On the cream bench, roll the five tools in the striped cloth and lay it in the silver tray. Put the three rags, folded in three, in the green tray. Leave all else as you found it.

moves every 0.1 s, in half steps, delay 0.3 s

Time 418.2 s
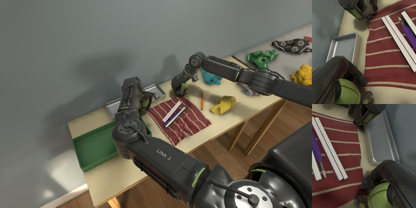C548 R533683431521598498402521507006t515532625i515563626m506544575r490540566l479539559e609627391 L487681402491598481460479411007t515468624i515436625m507457574r490460566l478461559e485614318

R506476494i501495499 L507474490i501506499
R506478494i501495499 L507476490502496501500
R506480495 L509478492502494501500
R508482494 L511480493503494499500
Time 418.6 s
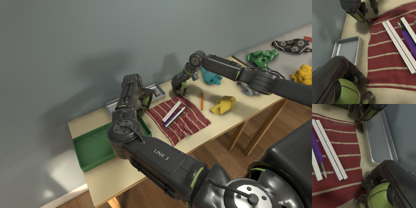C548 R533680430521598498403521507009t515532625i514567627m506544575r490540566l479539559e611627392 L488676402491598481460479411007t515468624i515435626m507457574r490460566l478461559e483611316

R510482495501500503500i500499500 L511482493503492499500
R513484493501500504500 L511482493504490499500
R516484495501502504500 L513482493504488499500
R518486495500502506500 L513484493506486500500
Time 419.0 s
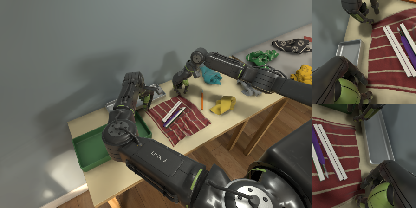C548 R534677430521598498403521507006t515532625i516562626m506544574r490540566l479539559e613627393 L489672400492598482463480409006t515468624i516438626m507457574r490460566l478461559e480609313

R520486496500502506500 L514486494506484500500e491488489
R520486496500502506500 L514488494507484498500e491486489
R522486496502502507500 L516488495507482498500
R526488496501502509500 L517490493507480498500
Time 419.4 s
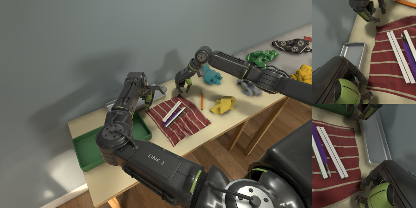C548 R537673429517599499402517508006t515532625i516562626m506544574r490540566l479539559e619628394 L492668399494599485472484405006t515468624i516438626m507457574r490460566l478461559e478607310

R528488496501502511500 L518490495509478499500
R530492497501502511500 L518492495511478499500
R530492497501502509500 L518492495511478499500
R526494496501502509500 L518494497509478499500
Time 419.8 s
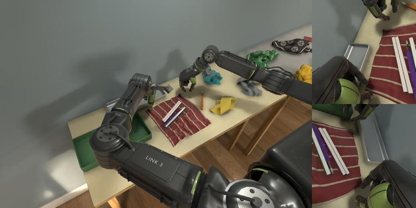C548 R541671428511599499401511510006t515532625i516561626m506544574r490540566l479539559e627631395 L495666398497599490485489402006t515468624i516438626m507457574r490460566l478461559e475604306

R522494496501502509500 L514496496507480498500
R518496497500502506500 L512500495504484499500
R514498496 L507498498504490499500
R509498499499500502500 L504498499
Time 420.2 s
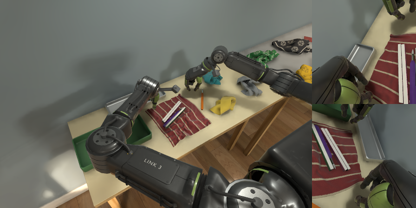C548 R547669428504600500401504512006t515532625i516561626m506544574r490540566l479539559e636633394 L499665398499600497502497400006t515468624i516438626m507457574r490460566l478461559e474604304

hold
hold
hold
Lt500501500i500498500m500500501
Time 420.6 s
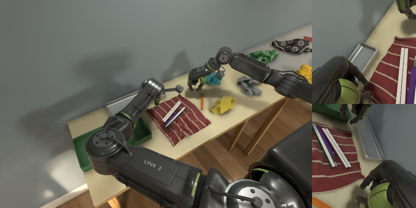C548 R550669427501600500401501513006t515532625i516561626m506544574r490540566l479539559e640635394 L500665398500600500510500400006t515468624i516438626m507457574r490460566l478461559e474605303

Lt499510502i500489502m499502509r500500502l501500501
Lt500521502i501475502m498489531r499498526l501503515
Lt500535500i504465500m497460547r497473551l499491538
Lt500534497i504471497m498439538r496441550l494460546
Li504483496m499449518r499442528l490437528
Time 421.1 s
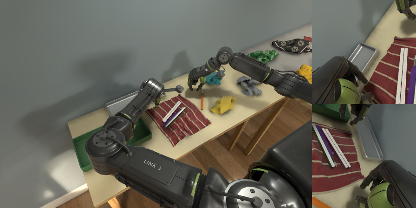C548 R550669428500600500401500512006t515532625i516561626m506544574r490540566l479539559e640635394 L501665398500600500510500400009t515470625i516435626m506458577r490460566l479461560e474605303

Lt500511497i502491497r500460505l493449506
Lm501491500r501484498l498472493
Li501494498r500492499l502491495
Lm500498500
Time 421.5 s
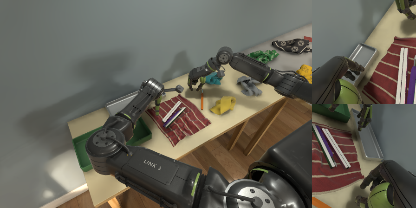C548 R550669428500600500401500512006t515532625i516561626m506544574r490540566l479539559e640635394 L501665398500600500510500400091t515508624i520401626m503403626r487410623l473425610e474605303

Rt499497501i499504501 Ll500495497
Rt499486502i499514502
Rt500470501i499533500
Rt501465498i499534498 Ll499496498
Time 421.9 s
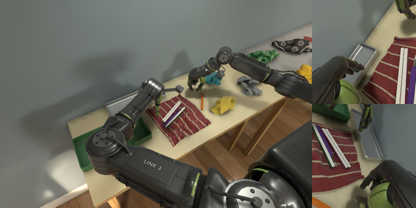C548 R550669428500600500401500512006t515532625i516562626m506544574r490540566l479539559e640635394 L501665398500600500510500400096t515512623i521398625m504394626r488393622l473400605e474605303

Rt501473497i500523497
Ri501513498
Rt500492498i501507498
Rt500495499
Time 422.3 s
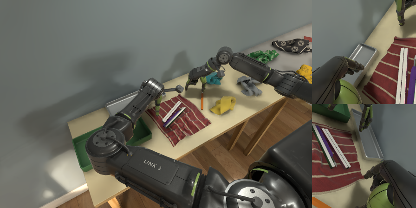C548 R550669427500600500401500512054t515500626i514595626m506544575r490540566l479539559e640635394 L501665398500600500510500400096t515512623i521398625m504394626r488393622l472398603e474605303

hold
Rt500501501i500499501 Lt500498501i500499500m500501500r500501500l500501500
R503498497t500516501i500483499 L503498497500498500500t500483502i500510500m500512500r500512500l500509505
R506498495t500511501i500483497 L505498497499494502500
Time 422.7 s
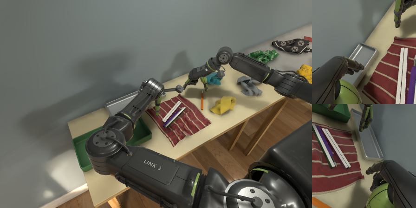C548 R550669428500600500401500512071t515488623i515604624m506544575r490540566l479539559e640635394 L501665398500600500510500400096t515512623i521397625m504394626r488393622l472395602e474605303

R510498495t500512500i500487494 L508498496499492502500i500511499m500511499r500511500
R513498493500502500500i501488484 L509498497502490501500t500502500i500499500m500501500r500506500l501505502
R517500493i501489487 L514498496502486501500t500496500i500503500m500503500r500506500l501505502
R519500493t500500497i501490490 L518498495500482500500t500498499m500505500
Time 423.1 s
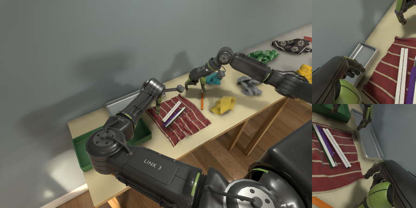C548 R550669427500600500401500512054t515498624i515589624m506544575r490540566l479539559e641635394 L501665398500600500512500401079t515499625i521406626m504403626r488403622l472402606e474605304

R517500493500502500500t501506493i501491497 L518498497500480500500t500497500m500501500
R517502493t501511485i501494500 L518498497500482500500t500496500i500504500m500501500
R517504493t500511484i500495500 L518498497500482500500t500501500i500501500m500502500
R517504493t500509489i500497500 L518500497500480500500e511500518
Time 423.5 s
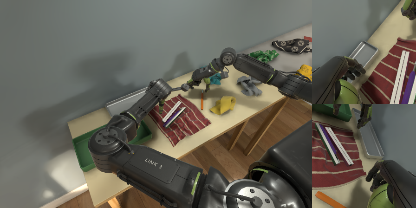C548 R554669426500600500401500514040t515504624i516574608m506544575r490540566l479539559e644635393 L504665397500600500524500403069t515494625i521411625m504409625r488410622l473409609e475606305

R515504492500502500500t500509495 L520500496500480500500e512498521
R514506494t501507499 L518498497499482502500
R513506493t500500499i501496499m501500499r500500499l500501499 L518500497499482502500
R510504495t500501500i500499500m501500500r499500500l500501500 L518500497500480500500
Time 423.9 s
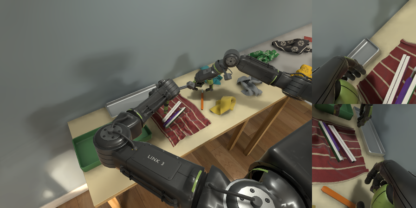C548 R557671425500600500401500514024t516517608i517569608m506544574r490540566l479539559e648636392 L507666397500600500536500407067t515494625i521413625m504411625r488411622l473409609e477606308

R510506495t501503500r499500500 L520500498500480500500
R508506494500502500500t501504500r500500501 L519500500500482500500
R506508495t500501500i500499500r501500500 L520502498500482500500
R506508495t500502500i500501500 L518502497500480500500
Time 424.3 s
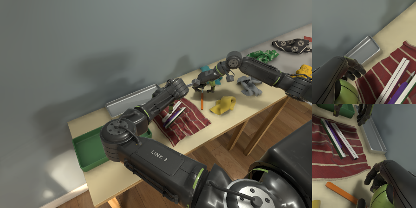C548 R560672424500600500401500515018t516522606i517566607m507544574r490540566l478539559e651637391 L512666397500600500551500414068t515495625i521412625m504411625r488411622l473409609e480607312

R503508497t500501500 L517502499500480500500
R501508496i500501500 L517502499500482500500
R501510496 L520504498500482500500
R503512497 L520510498501482503500
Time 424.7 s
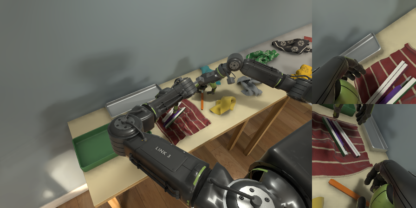C548 R562675423500600500401500516015t517526607i517567608m507544574r490540566l478540559e653638390 L516667397500600500563500423068t515495625i521412625m504411625r488411622l473409609e483609317

R503512497 L517516499501482503500
R501512498 L515522500500486500500e521508519
R499508497 L513522500500490500500e517508514
R499504497 L507516498500492500500
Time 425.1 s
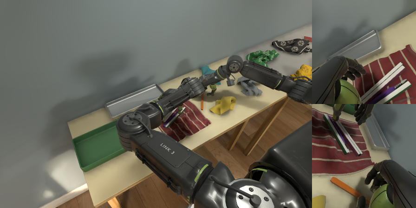C548 R562678423500600500401500516015t517526606i517568608m507544574r490540566l478540559e653639390 L520669397499600500574501432068t515495625i521412625m504411625r488411622l473409609e488611322

R499502497 L505510497500494500500
hold
hold
hold
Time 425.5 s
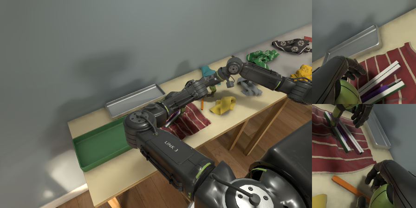C548 R562679423500600500401500516015t517526606i517568608m507544574r490540566l478540559e653640389 L522673398499600500578500438068t515495625i521412625m504411625r488411622l473409609e491613325

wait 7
R499496497 L499498497
L497498497
hold
hold
hold
L499502497
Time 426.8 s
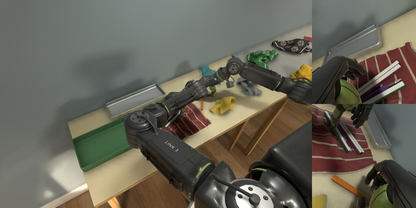C548 R562680423500600500401500516015t517526606i517568608m507544574r490540566l478540559e653640389 L522674398499600500579501439068t515495625i521412625m504411625r488411622l473409609e492613325

L498508499501500498500
L498516499
L498520499
L501522498
L501520498
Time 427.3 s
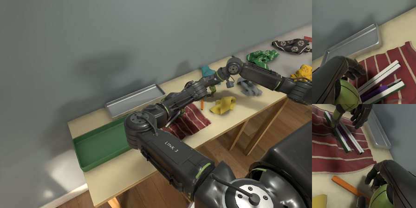C548 R562680423500600500401500516015t517526606i517568608m507544574r490540566l478540559e653640389 L522675398500600500579500439068t515495625i521412625m504411625r488411622l473409609e492614325

L501516498
L499512497
hold
hold
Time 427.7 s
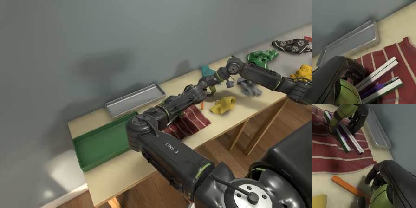C548 R562680423500600500401500516015t517526606i517568608m507544574r490540566l478540559e653640389 L522680398500600500579500439068t515495625i521412625m504411625r488411622l473409609e493617325

hold
Lt500496500i500505500m500505500r500505500l500505501
L501498498
Lt500496500i500505500m500505500r500505500l500505500
Lt500496500i500505500m500505500r500505500l500504500
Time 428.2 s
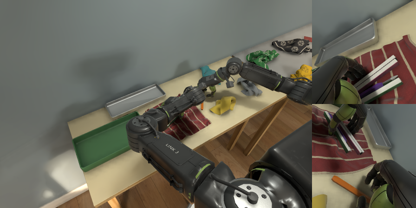C548 R562680423500600500401500516015t517526606i517568608m507544574r490540566l478540559e653640389 L522682398500600500579500439068t515495625i521412625m504411625r488411622l473409609e493618324

Lt500496500i500505500m500505500r500505500
Lt500496500i500505500m500505500r500505500l500504500
Lt500496500i500505500m500505500r500505500l500504500
Lt500496500i500505500m500505500r500505500
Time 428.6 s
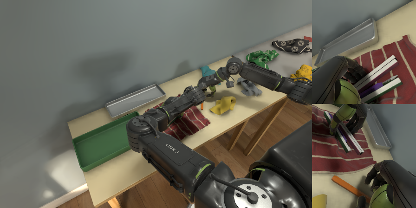C548 R562680423500600500401500516015t517526606i517568608m507544574r490540566l478540559e653640389 L522682398500600500579500439056t515490625i521419625m504418625r488418622l473417609e493618324

Lt500496500i500505500m500505500r500505500l500504500
Lt500496500i500505500m500505500r500505500
Lt500495500i500505500m500505500r500505500l500504500
Lt500500499i500501500m500505500r500505500l500504500
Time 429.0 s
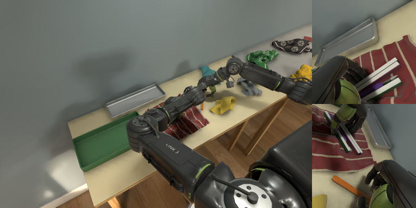C548 R562680423500600500401500516015t517526606i517568608m507544574r490540566l478540559e653640389 L522682398500600500579500439047t515486625i521425625m504424625r488423622l473420609e493618324

Lt500497500i500502500m500501500r500506500l500508500
Lt500491499i500504499m500501499l500507500
Lm500501499r500502499
Lt500491499i500504499r500502499l500502500
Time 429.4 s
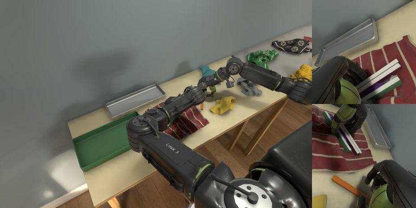C548 R562680423500600500401500516015t517526606i517568608m507544574r490540566l478540559e653640389 L522681398500600500579500439041t515485624i521429626m504429626r488430622l473426609e493618324

L499500497
R499498497 Lt500492499m500502500r500501500
Ll500501500
Lt501492499i500504500
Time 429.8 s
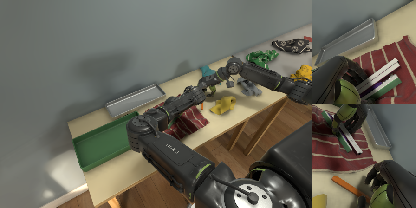C548 R562680423500600500401500516015t517526606i517568608m507544574r490540566l478540559e653640389 L522681398500600500579500439038t515482624i521430625m504430625r488432622l473432609e493618324

hold
Lt501492499i500505499
Lt500491499i500505499l500501500
Lm500502499
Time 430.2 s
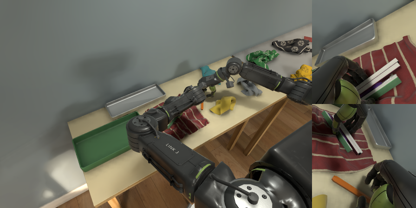C548 R562680423500600500401500516015t517526606i517568608m507544574r490540566l478540559e653640389 L522681398500600500579500439037t515482624i521430626m504430625r487431622l473433610e493618324

hold
hold
Lm500502500
hold
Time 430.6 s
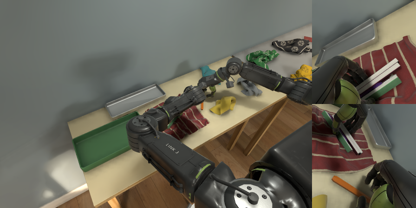C548 R562680423500600500401500516015t517526606i517568608m507544574r490540566l478540559e653640389 L522681398500600500579500439037t515482624i521430625m504430625r487432622l472434610e493618324

hold
Li500505499
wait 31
L499500497500502500500
L499498497
L498496499500504500500
L500496500500508500500
L499498502500510500500m500502499r500501500
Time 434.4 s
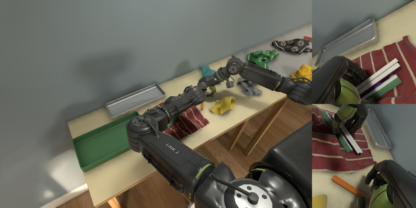C548 R562680423500600500401500516015t517526606i517568608m507544574r490540566l478540559e653640389 L522681398500600500579500438037t515482624i521430625m504430625r487432622l472434610e493618324

L499500504500510500500t501492499i500505499l500501500
L499500504500510500500
L499500504500510500500m500502500r500501500
L499500504500512500500
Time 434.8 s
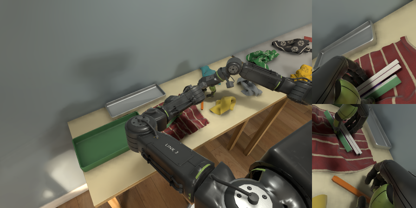C548 R562680423500600500401500516015t517526606i517568608m507544574r490540566l478540559e653640389 L522680398500600500576500435034t515480624i521431625m504431625r488432622l472434610e492617324

L499500504500512500500
L499500504500510500500r500501500
L498500506500510500500e496492499
L500500506503510499500r500502499
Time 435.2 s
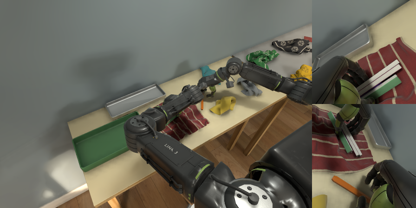C548 R562680423500600500401500516015t517526606i517568608m507544574r490540566l478540559e653640389 L522680400500600499570500428034t515480624i521431625m504431625r487433622l472435610e491616323

L501500504503512499500
L501500504500512500500r500501500
L499500504500510500500
L499500504500510500500
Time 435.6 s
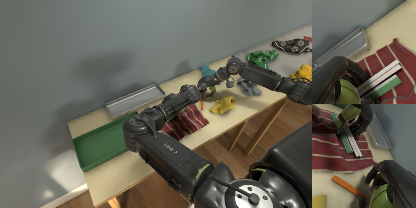C548 R562680423500600500401500516015t517526606i517568608m507544574r490540566l478540559e653640389 L522680402500600500564500423034t515480624i521432625m504431625r487433622l472435610e490615323

L499502504500510500500
L499502504500510500500
L499504502500508500500
hold
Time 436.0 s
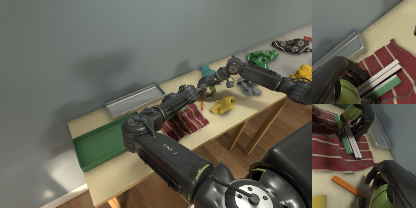C548 R562680423500600500401500516015t517526606i517568608m507544574r490540566l478540559e653640389 L522680403500600500557500418034t515480624i521432625m504431625r487433622l472435610e490615323

L498504499500504500500
hold
L499504497t500492499
hold
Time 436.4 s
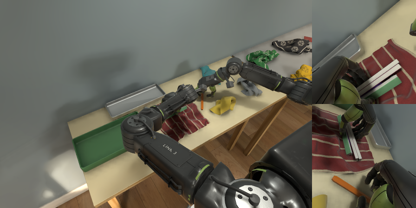C548 R562680423500600500401500516015t517526606i517568608m507544574r490540566l478540559e653640389 L522680404500600499553500415034t515480624i521432625m504432625r487434622l472435610e490615322

hold
hold
hold
hold
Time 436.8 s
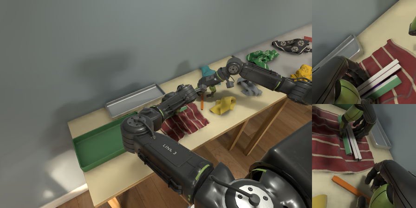C548 R562680423500600500401500516015t517526606i517568608m507544574r490540566l478540559e653640389 L522680404500600499551499414034t515481624i521432625m504432625r487434622l472435610e489615322

hold
L499498497
hold
Lt500492499r500501500
hold
L499498497
Lr500502499
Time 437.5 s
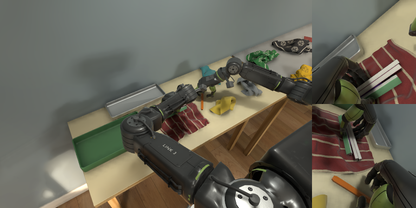C548 R562680423500600500401500516015t517526606i517568608m507544574r490540566l478540559e653640389 L522680404500600499551499414033t515480624i521432625m504432625r487434622l472435610e489615322

hold
hold
L501498498r501500500
Lr501500500
Lr500500501
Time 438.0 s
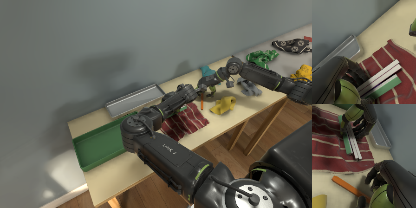C548 R562680423500600500401500516015t517526606i517568608m507544574r490540566l478540559e653640389 L522680404500600499551499414033t515480624i521432625m504432625r487434622l472435610e489614322

Lr499500500
Lt500494499
Lt500497500i500502500m500501500r500500499
Lt500501500i500499500m500499500r501500500
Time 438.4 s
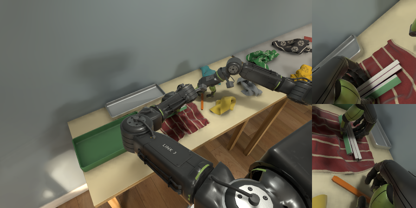C548 R562680423500600500401500516015t517526606i517568608m507544574r490540566l478540559e653640389 L522680404500600499551499414033t515479624i521432625m504432625r488434622l472435610e489614322

Lt500503500i500497500m500497500r501497500l500497500
Lt500504500i500495500m500495500r501495500l500495500
L499498497t500509500i500489500m500489500r500488500l500485500
Lt501506500i500491500r500488500l500485500
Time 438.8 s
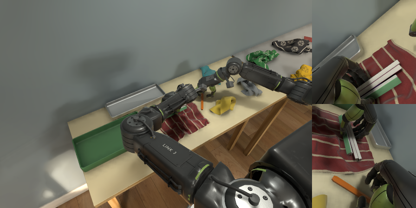C548 R562680423500600500401500516015t517526606i517568608m507544574r490540566l478540559e653640389 L522680404500600499551499414035t514481624i521431625m504431625r488434622l472435610e489614322

Lt501502500r499491500
hold
hold
hold
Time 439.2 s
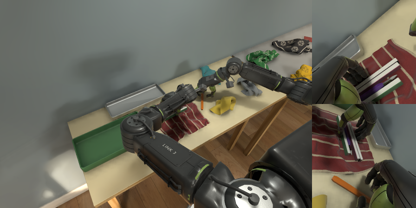C548 R562680423500600500401500516015t517526606i517568608m507544574r490540566l478540559e653640389 L522680404500600499551499414053t515488624i521421625m504421625r488421622l472420610e489615322

hold
hold
hold
hold
